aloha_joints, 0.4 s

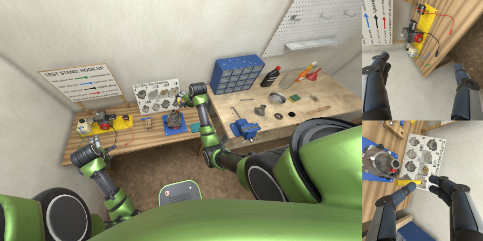R joints -3 17 104 7 -109 -25, 658 -121 1196, 69 43 -59, 50 31 81, 25, tips 0 -22 145, 12 21 146, -12 20 146. L joints 26 -15 134 0 -109 0, 425 385 1148, 69 33 -65, -58 -28 -76, 126, tips 0 75 145, 12 -74 147, -12 -74 147. Torso joints 842. Base. Head -12 58. Camera 100 -14 1834, 52 -11 -85, -21 -98 0
[0.446, -0.264, 2.344, 0.002, -1.908, 0.000, 1.00, 0.000, 0.075, 0.145, 0.012, -0.074, 0.147, -0.012, -0.074, 0.147, -0.056, 0.300, 1.823, 0.126, -1.902, -0.443, 0.20, 0.000, -0.022, 0.145, 0.012, 0.021, 0.146, -0.012, 0.020, 0.146, 0.842, 0.000, 0.000, 0.000, -0.208, 1.014]

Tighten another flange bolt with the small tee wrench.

[0.447, -0.265, 2.345, 0.002, -1.908, 0.000, 1.00, 0.000, 0.075, 0.145, 0.012, -0.074, 0.147, -0.012, -0.074, 0.147, 0.104, 0.585, 1.361, 0.265, -1.931, -1.473, 0.20, 0.000, -0.022, 0.145, 0.012, 0.021, 0.146, -0.012, 0.020, 0.146, 0.842, 0.000, 0.000, 0.000, -0.208, 1.014]
